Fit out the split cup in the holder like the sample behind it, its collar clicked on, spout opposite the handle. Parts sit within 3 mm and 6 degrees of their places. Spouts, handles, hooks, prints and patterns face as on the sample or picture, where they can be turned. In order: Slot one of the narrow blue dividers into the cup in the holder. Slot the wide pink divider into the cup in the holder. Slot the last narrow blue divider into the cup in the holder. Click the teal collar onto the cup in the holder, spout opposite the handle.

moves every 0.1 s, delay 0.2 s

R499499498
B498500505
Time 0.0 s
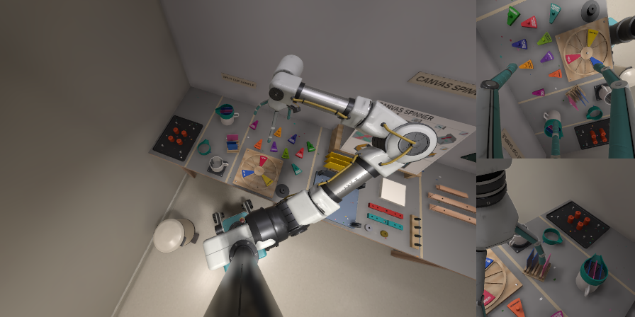C569 R538666360500600500407500464175t500404700i583548700m417548700e606594298

B495500517
B490500533
B485500548
B480500559
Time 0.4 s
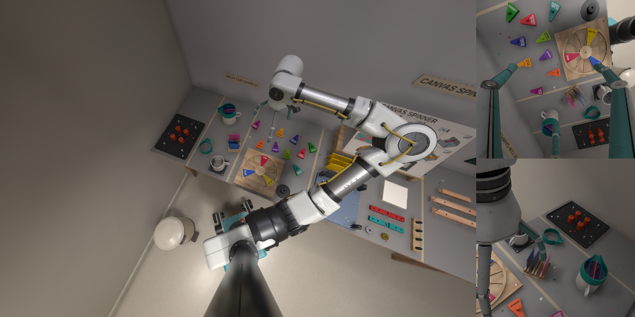C569 R537666360500600500407500464175t500404700i583548700m417548700e605594298

R499498498 B478500566
B478499569
B479499567
B481499560
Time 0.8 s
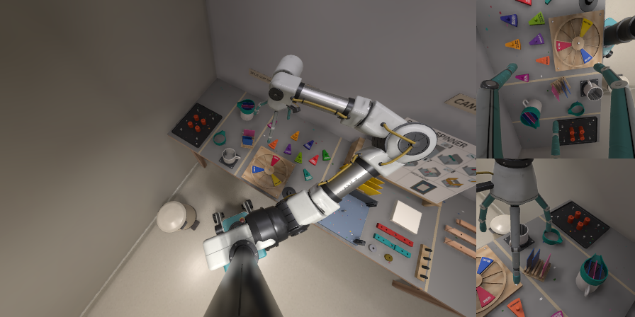C569 R538666360500600500407500464175t500404700i583548700m417548700e606594299

B485500549
B489500534
B494500518
hold
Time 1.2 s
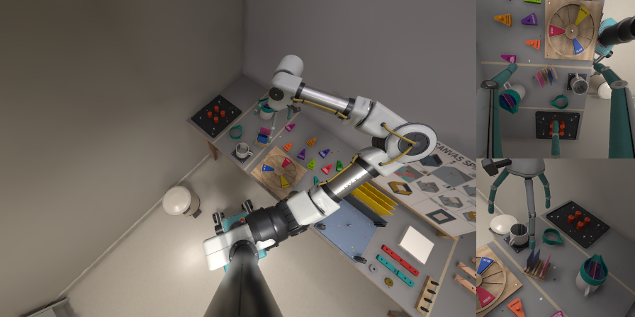C569 R538666360500600500407500464175t500404700i583548700m417548700e606594298

hold
hold
hold
hold
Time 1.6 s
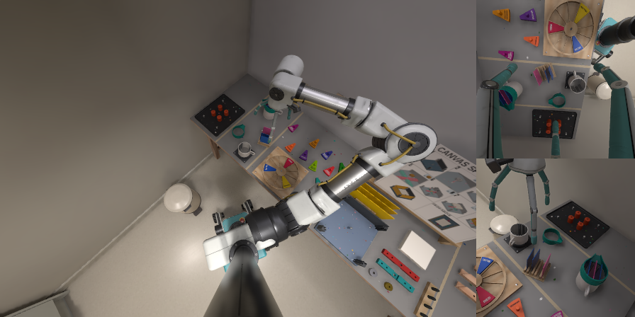C569 R538666360500600500407500464175t500404700i583548700m417548700e606594298

R500507502500497500500t500503500i497499500m503499500
R501516506500494500500t500509500i492496500m508496500
R502525510500487500500t500512500i490494500m510494500
R502528512500482500500t500511500i491494500m509494500
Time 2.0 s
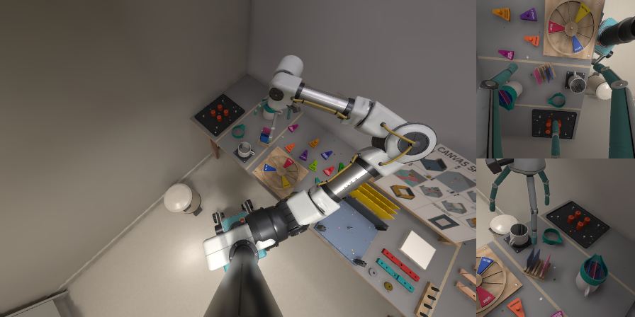C569 R538668361500600500408500461171t500408700i579546700m421546700e606595299

R502529512500478500500t500511500i491494500m509494500
R502530512501477500500t500511500i491495500m510495500
R502530511501477500500t500511500i490495500m510495500
R501530510501477500500t500511500i490495500m510495500
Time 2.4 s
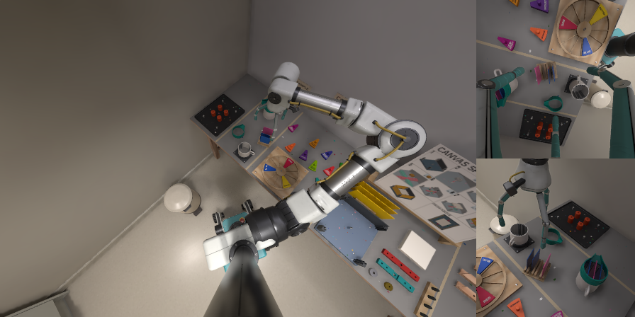C569 R539678365500600499419500442141t500423700i567538700m433538700e607600304

R501530509500477500500t500511500i490494500m509494500
R501531509500477500500t500511500i491494500m509494500
R501531507501477500500t500511500i490494500m510494500
R501531506501477500500t500511500i490494500m510494500
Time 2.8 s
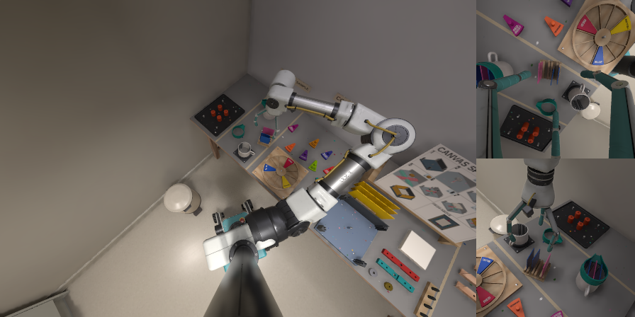C569 R539689369500600499437499422113t500438700i555532700m445532700e607605308

R501531503501481500500t500511500i490494500m510494500
R500529502500486500500t500512500i490494500m510494500
R500523500t500512500i490494500m510494500
R499515499t500512500i490494500m510494500
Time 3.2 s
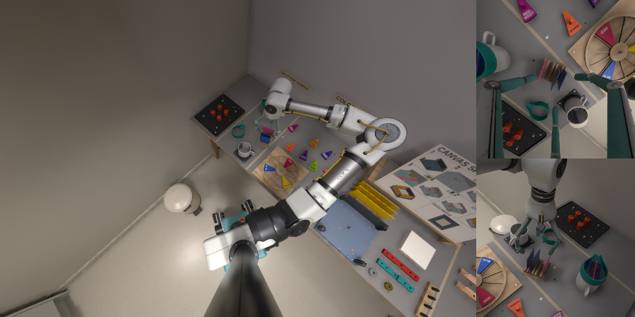C569 R540700371500600500457500410084t500452700i542524700m458524700e608610311

R499508498501499500500t500512500i489494500m511494500
R499504499t500512500i489494500m511494500
R499502499t500513500i489494500m511494500
R500502499t500506500i489494500m511494500
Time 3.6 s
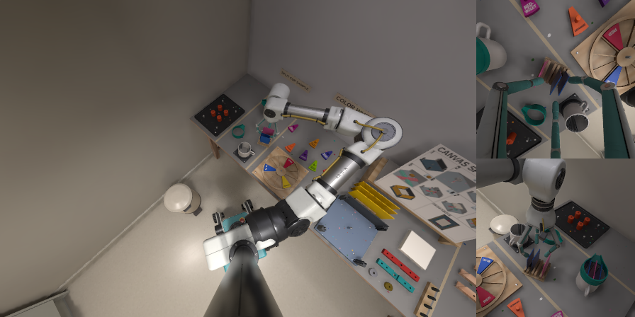C569 R540704371500600500460500408054t500468700i529517700m471517700e608611312

Rt500511497i486492496m514492496
Rt500503500i498499500m502499500
Rt500505499i494497499m506497499
Rt500514496i483490494m517490494
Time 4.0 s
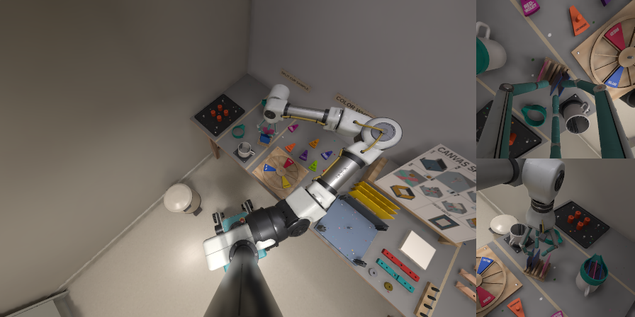C569 R540705371500600500460500408024t500480698i515509698m485509698e608612312

R499498499t500499501i501501501m499501501
Rt500495502i507504502m493504502
hold
hold
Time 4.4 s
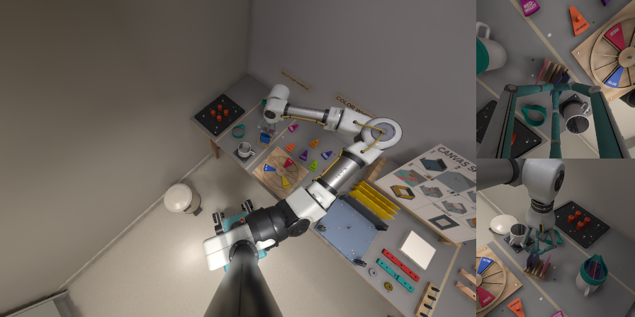C569 R540705371500600500460500408022t500481699i514508699m486508699e608612312

R499497498
hold
hold
R499498498
hold
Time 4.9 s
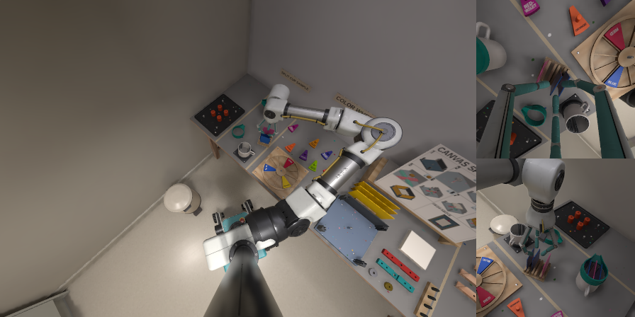C569 R540704371500600500460500408030t500479700i518511699m482511699e608611312

hold
R497505497t500505500i496498500m504498500
R496511496
R496515497t500506500i496498500m504498500
R497515497t500505500i496497500m504497500
R498514498t500505500i496497500m504497500
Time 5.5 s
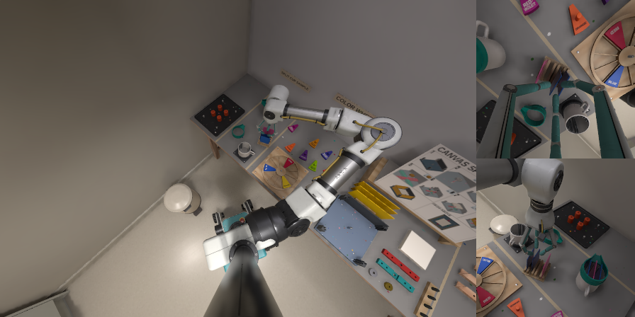C569 R539707371500600500460500408022t500483700i515509699m485509699e607612313

R499512498t500505500i496497500m504497500
R500508499t500505500i496498500m504498500
Rt500505500i496498500m504498500
Rt500505500i496498500m504498500
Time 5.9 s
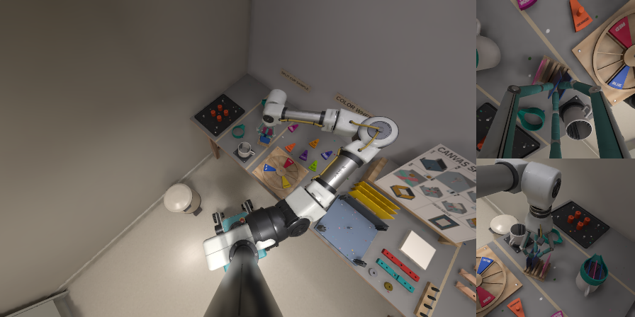C569 R539712370500600500460500408010t500490700i511506699m489506699e607613314

R499497499t500500499i500499500m504497500
R499489499m505497500
R499476499t500500499m505496499
R499458498t500507498i493496497m506496497
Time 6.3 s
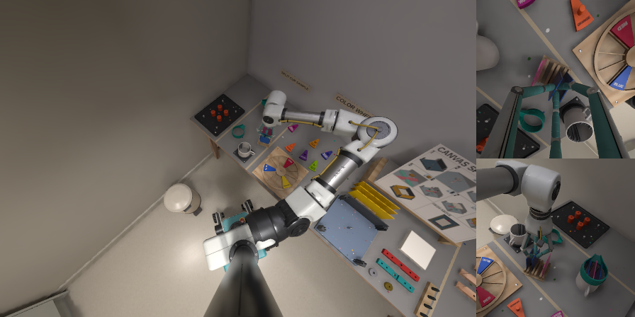C569 R539712370500600500460500408006t500491700i509505700m492505700e607613314

R499442497t500517494i481490492m516491492
R495433495t500525490i472484486m526485486
R488433491t500525489i473482485m527482484
R472451479m527481484
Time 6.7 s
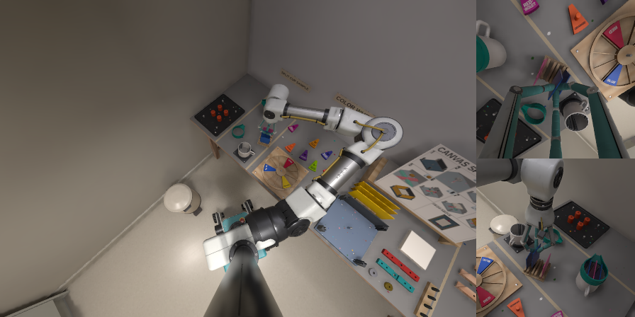C569 R539698370500600500460500408000t500493699i505504698m496504699e607608310

R456471468
R445488459t500523490m525481485
R440496456i475481486m525480485
R440502456
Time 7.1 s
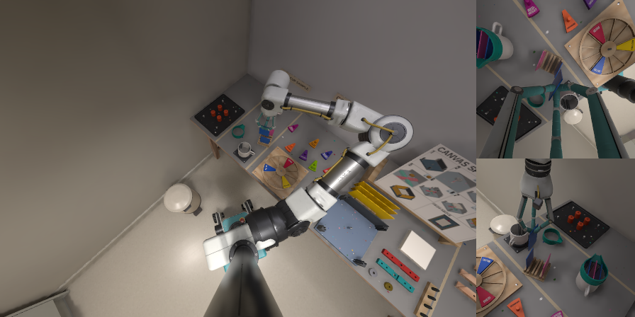C569 R529683363500600501460501408000t500494698i505504698m497504699e601599309

R443507458
R456516467e475492512
R472522478e487506516
R486521489e499515516
